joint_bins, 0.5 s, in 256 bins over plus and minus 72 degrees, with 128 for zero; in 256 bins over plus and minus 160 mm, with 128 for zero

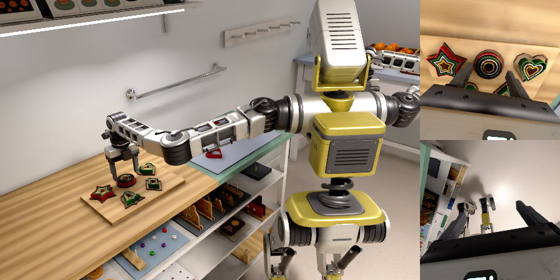R joints 113 61 -93 125 -71 97 -115, 336 -224 201, 0 0 -100, 0 -100 0, 110. L joints 107 119 -102 75 -99 91 -7, 124 707 57, -1 1 -100, 60 -80 -1, 73. Torso joints 351. Base. Camera -902 410 722, 88 -2 -47, -3 -100 -3

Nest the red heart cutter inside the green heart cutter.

128 128 128 128 128 128 128 255 128 133 129 164 129 134 146 179 127 128 128 128
